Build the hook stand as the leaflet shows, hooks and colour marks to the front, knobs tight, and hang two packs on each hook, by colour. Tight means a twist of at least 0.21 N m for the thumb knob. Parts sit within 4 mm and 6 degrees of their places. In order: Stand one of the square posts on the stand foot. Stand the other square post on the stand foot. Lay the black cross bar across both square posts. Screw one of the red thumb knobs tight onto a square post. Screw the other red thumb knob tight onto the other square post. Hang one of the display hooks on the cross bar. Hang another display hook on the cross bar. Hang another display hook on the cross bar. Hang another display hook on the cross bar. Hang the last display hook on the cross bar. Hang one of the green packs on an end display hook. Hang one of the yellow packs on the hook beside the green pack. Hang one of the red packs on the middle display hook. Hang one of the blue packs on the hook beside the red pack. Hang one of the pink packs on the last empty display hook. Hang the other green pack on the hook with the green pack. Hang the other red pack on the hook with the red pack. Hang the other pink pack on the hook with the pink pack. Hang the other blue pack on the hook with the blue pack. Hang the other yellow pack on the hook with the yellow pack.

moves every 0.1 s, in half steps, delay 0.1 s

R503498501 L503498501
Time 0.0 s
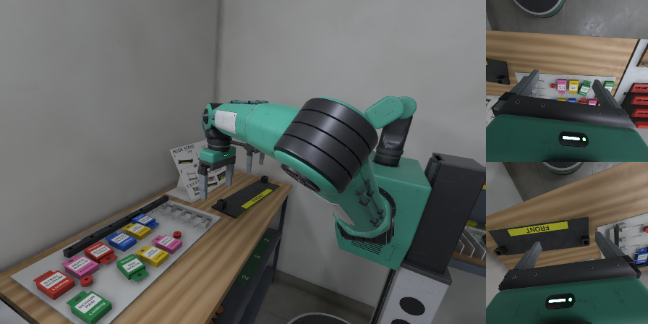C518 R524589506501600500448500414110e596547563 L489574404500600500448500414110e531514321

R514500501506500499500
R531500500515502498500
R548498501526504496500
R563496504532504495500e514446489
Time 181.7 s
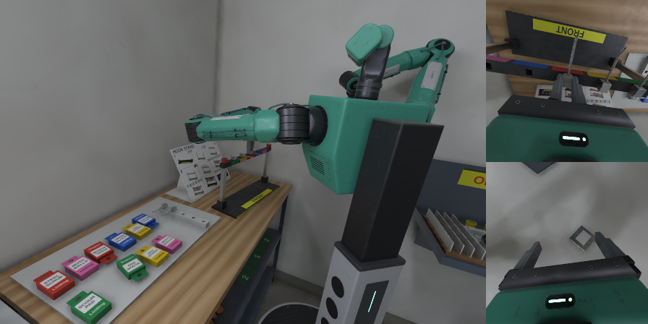C518 R656514543569557544433574508110e705448519 L518586556500600499445499417032e459545485

hold
L502494499
L502478499
L498462496
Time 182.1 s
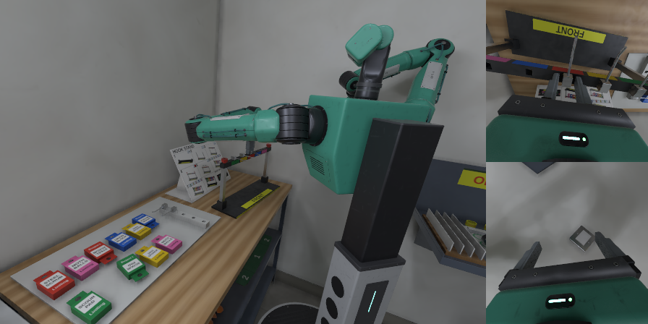C518 R656514543569557544433574508110e705448519 L518585556500600499445499417032e459545486

L491450491500504500500
L476446483500510500500
L450460470500518500500e471472457
L428478457500526500500
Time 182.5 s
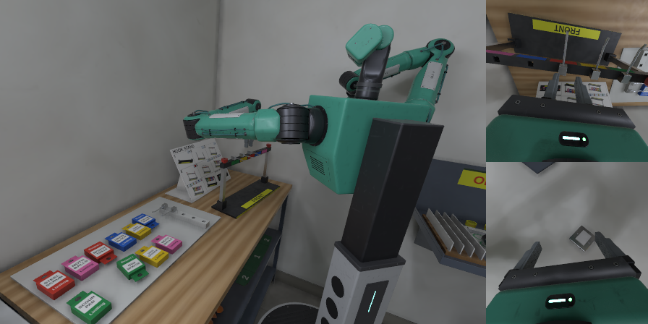C518 R656514543569557544433574508110e705448519 L514576554500600499440499420032e458541484

L416494447500530500500
L413508442500532500500
L413516442500532500500
L420526443500532500500
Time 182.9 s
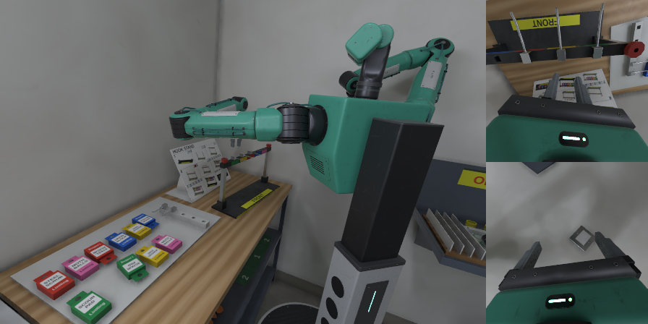C518 R656514543569557544433574508110e705447520 L493576540500600499422499438032e448537461

L425536442500532500500
L426542442501532502500
L431548441501530502500
L433552440498530501500
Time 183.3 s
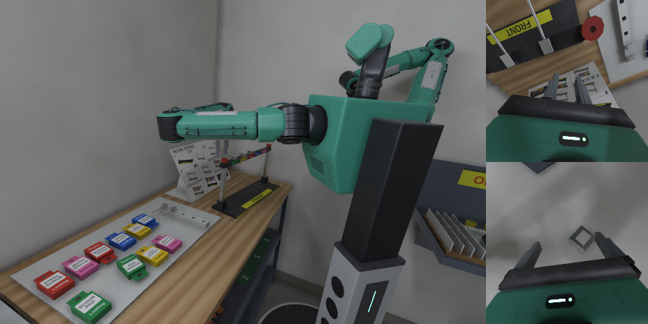C518 R656514543569557544433574508110e705447520 L477586528500600500409500458032e445535440

L435556441498530501500
L438560442500530500500
L442560445500530500500
L443562444500530500500
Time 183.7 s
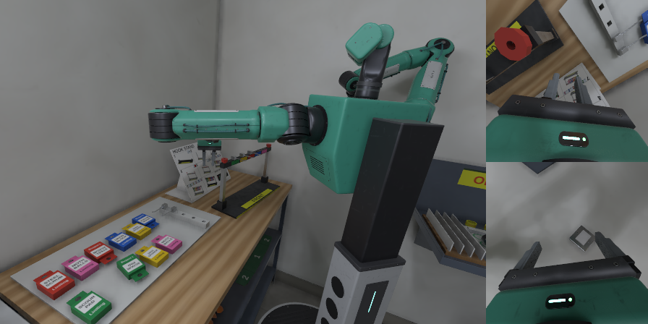C518 R656514543569557544433574508110e705447520 L463599515500600499402500480032e445531425

L445564443501530502500
L445564443501530502500
L445566443500530500500
L445566443500532500500
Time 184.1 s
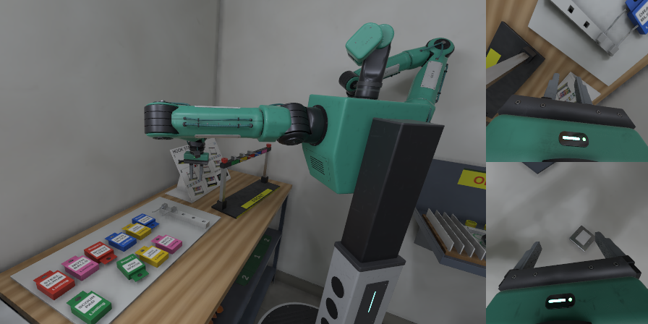C518 R656514543569557544433574508110e705447520 L453612504500600500400500500032e446527417

L445564443500532500500
L446560440501534502500
L447556442501534502500
L452546448500532500500
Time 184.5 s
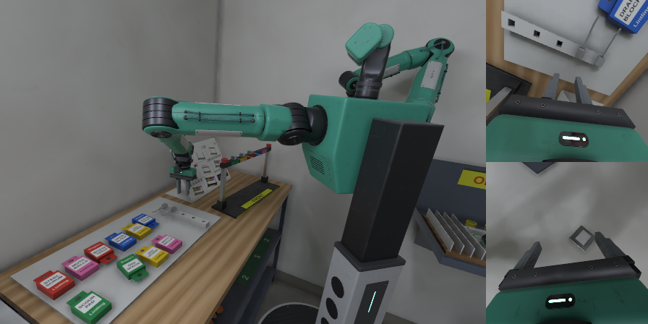C518 R656514543569557544433574508110e705448520 L440627491500600500403500525032e448524411

L465534460500524500500
L479520473500516500500
L491506487
L498498496501502502500
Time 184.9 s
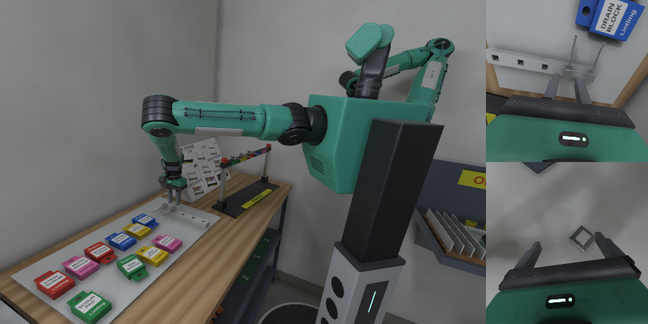C518 R656514543569557544433574508110e705448520 L433634483501600500408501540032e448522410

hold
L504498498
L502500499
L504512500
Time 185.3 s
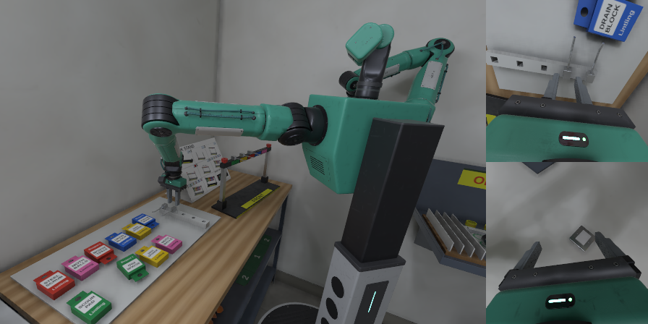C518 R656514543569557544433574508110e705448520 L433634483500600500408500540032e448522410

L504524500
L504530500
L502528499
L502522499
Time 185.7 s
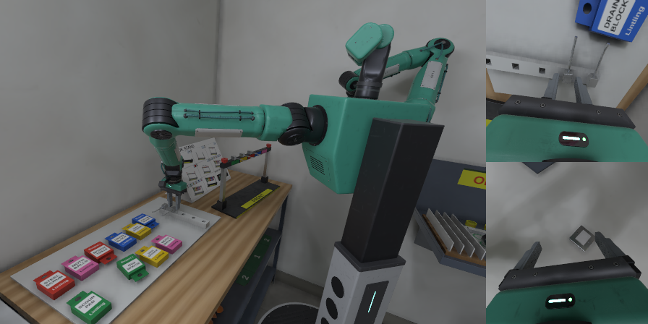C518 R656514543569557544433574508110e705448520 L434640483500600500408500540032e447525412

L504514498500502500500
L504506498
L502500499500500500500
hold
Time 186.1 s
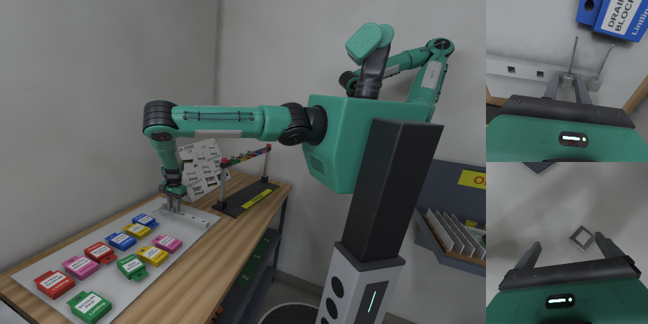C518 R656514543569557544433574508110e705448520 L434642484500600500409500541032e447527413

hold
L502498499500500500468
hold
hold
hold
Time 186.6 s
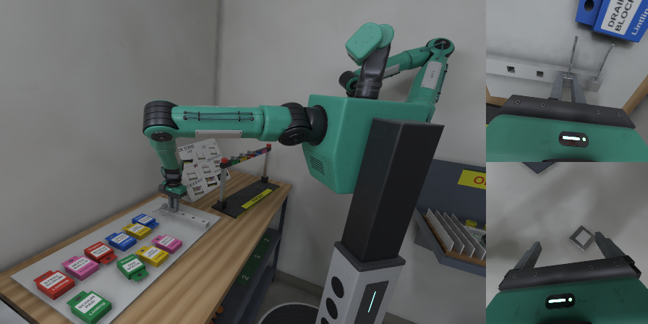C518 R656514543569557544433574508110e705448520 L434643484501600500409501541017e447527414

L504492498
L504478498
L502464499
L502452499
L504446498
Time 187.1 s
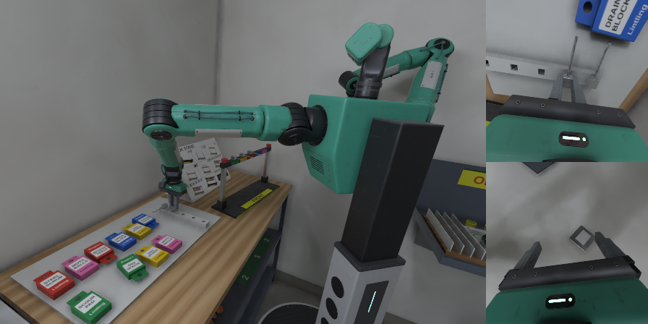C518 R656514543569557544433574508110e705448520 L434639484500600500409500541017e447525412

L506436503
L511434512500498500500
L524444533500494500500
L540458554500490500500
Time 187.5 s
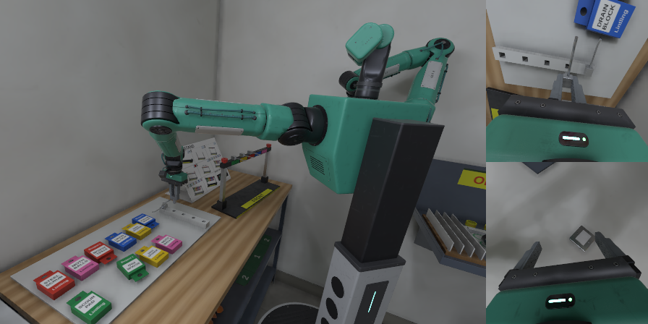C518 R656514543569557544433574508110e705448520 L434626485500600500408500540017e449520408

L552462574500486500500
L555458584500484500500
L558452585500482500500
L556446581500480500500
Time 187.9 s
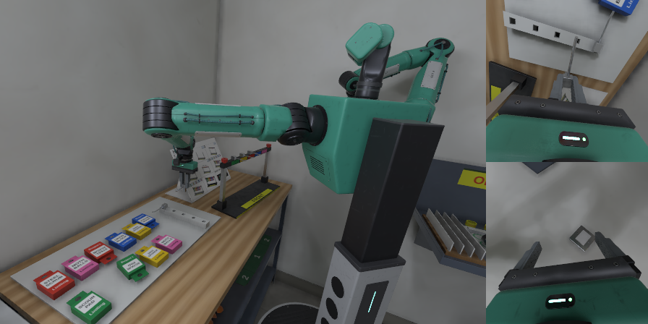C518 R656514543569557544433574508110e705448520 L445616503500600500404500529017e446528417

L556442577500478500500e492530563
L555440575500476500500e494522566
L555436575500476500500
L558436571500474500500
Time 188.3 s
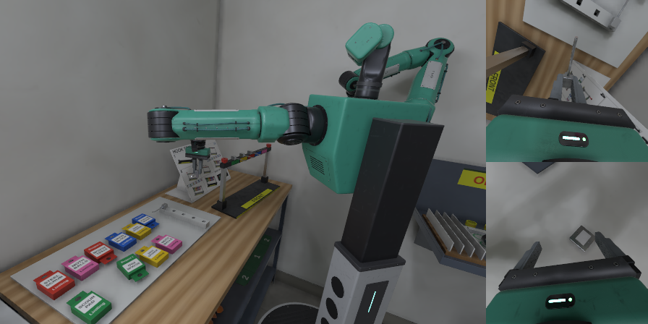C518 R656514543569557544433574508110e705448520 L455605518500600500401500514017e445532427

L560434570500472500500
L562434567500470500500
L566436565500468500500
L569438563500466500500
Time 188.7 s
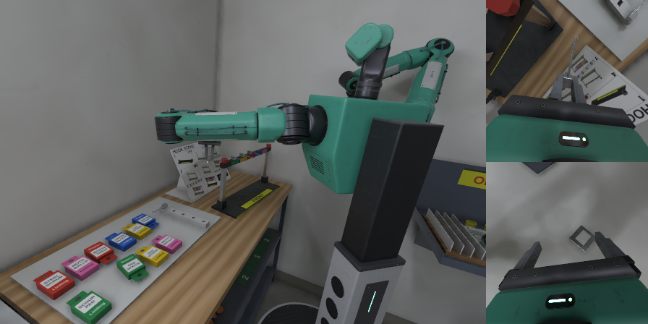C518 R656514543569557544433574508110e705448520 L469589536500600499400500490017e446537448

L575444562500464500500
L582450561500462500500
L587458558500460500500e530498595
L591464554500460500500
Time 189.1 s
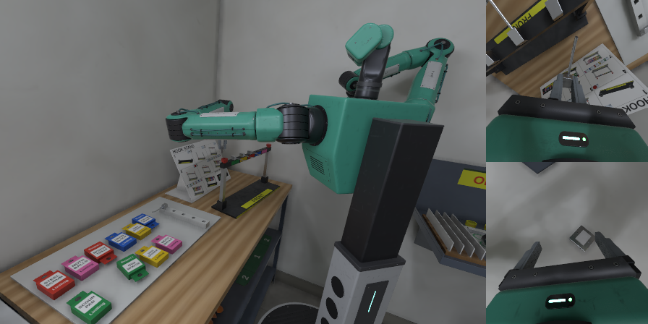C518 R656514543569557544433574508110e705447520 L482579549500600499406500467017e449538463

L597474551502460499500
L600484549502460499500
L600496545500460500500
L603504541500460500500
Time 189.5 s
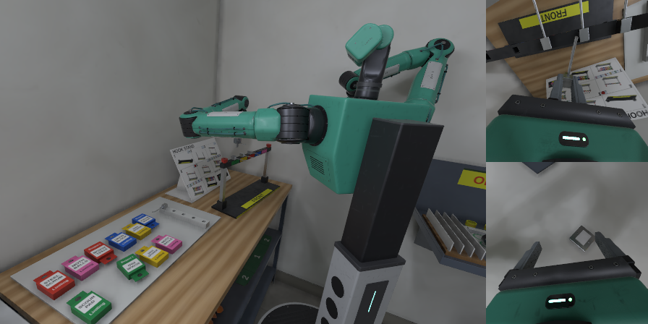C518 R656514543569557544433574508110e705448519 L505574562500600499422500437017e459539487

L600512536500464500500e550504569
L590516530500468500500e546486562
L565512520502476499500e534488543
L544508511502486499500e524496528
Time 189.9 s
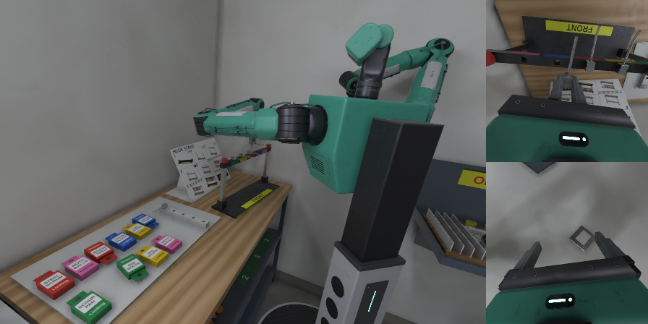C518 R656514543569557544433574508110e705447520 L525577571500600498441499419017e468538500

L520504503e516502517
L504500500500498500500
hold
hold
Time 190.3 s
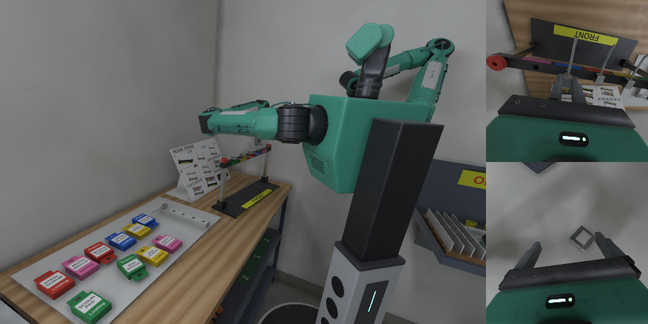C518 R656514543569557544433574508110e705447520 L529578572500600499445499417017e470539502

hold
hold
L500498496
hold
hold
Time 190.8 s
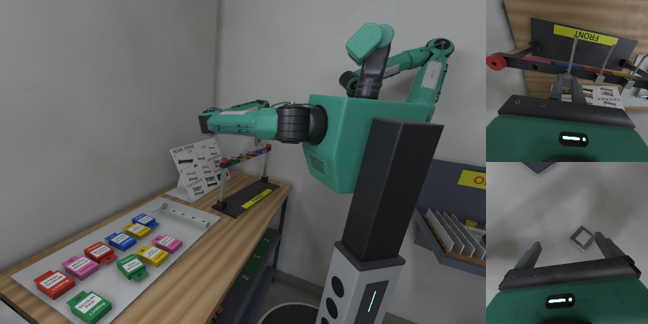C518 R656514543569557544433574508110e705447520 L529578572500600499445499417017e470539502

hold
L501500497
L501504497
L501508497
L501510497499500498500
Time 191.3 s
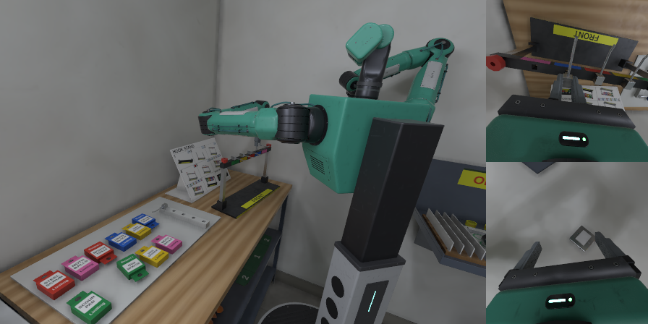C518 R656514543569557544433574508110e705447520 L529579572500600499445499417017e470539502

L500510496
L498510496
L501510497
L501510497
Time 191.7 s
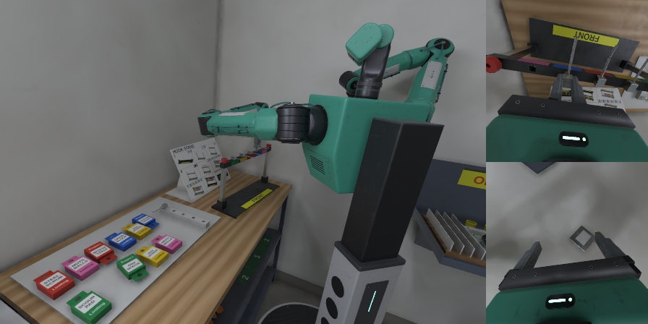C518 R656514543569557544433574508110e705447520 L529582572501600498445499417017e469541501

L501510497
L501510497
L501508497
L501508497
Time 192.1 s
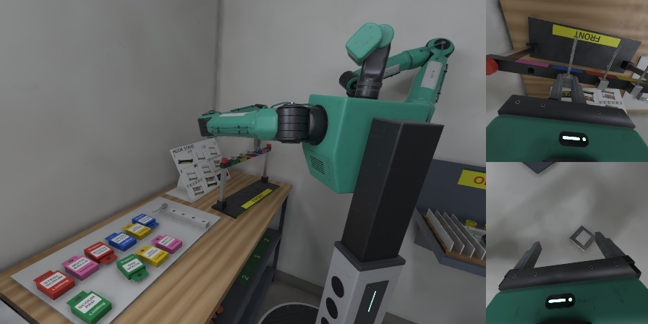C518 R656514543569557544433574508110e705447520 L529584572501600498445499417017e469542501

L501510497
L501510497
L501506497
L501502497
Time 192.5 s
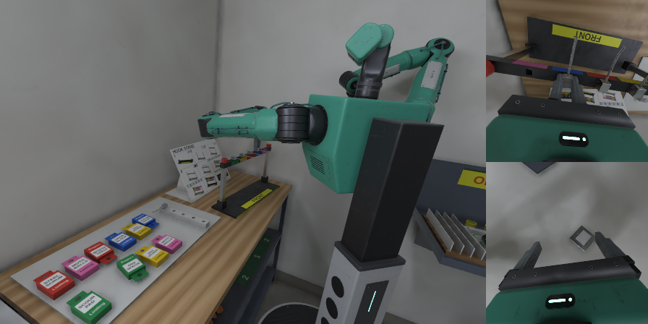C518 R656514543569557544433574508110e705447520 L529586572501600498445499417017e470543500

hold
hold
L501500497500500500515
hold
hold
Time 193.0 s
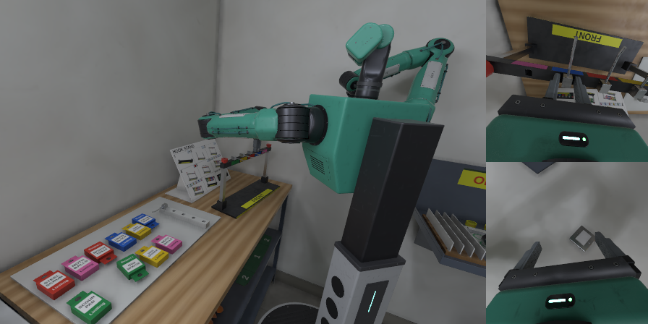C518 R656514543569557544433574508110e705447520 L529587572501600498445499417032e470543500

hold
L501492497
L501476497
L498460496
L489448492502506499500
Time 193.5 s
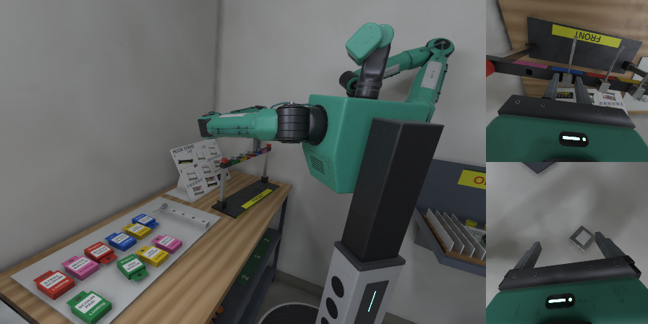C518 R656514543569557544433574508110e705447520 L529583572501600498445499417032e469541501

L471446484502514499500
L444460466500524500500
L423480452500532500500e450484438
L411498443500538500500e443488421
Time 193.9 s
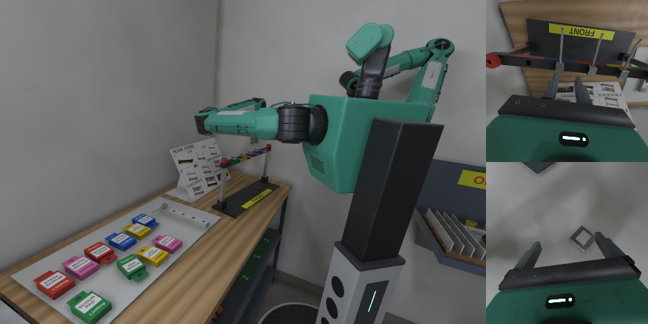C518 R657514543569557544433574508110e705447520 L522575568501600499436500423032e465538496

L409512439500538500500
L413528437500536500500
L416536438501536502500
L420542438501534502500
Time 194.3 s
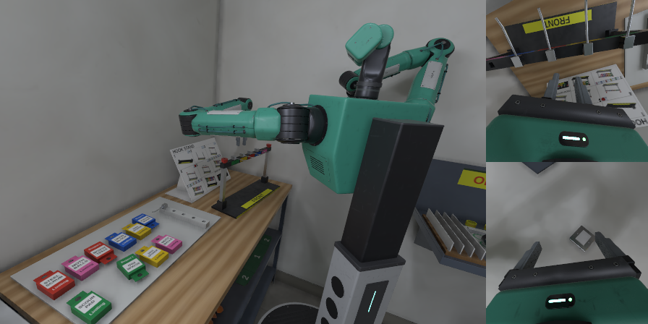C518 R656514543569557544433574508110e705447520 L501578553501600499416501446032e451537472

L423546439500532500500
L425550438500530500500
L427552439500528500500
L428556441501528502500
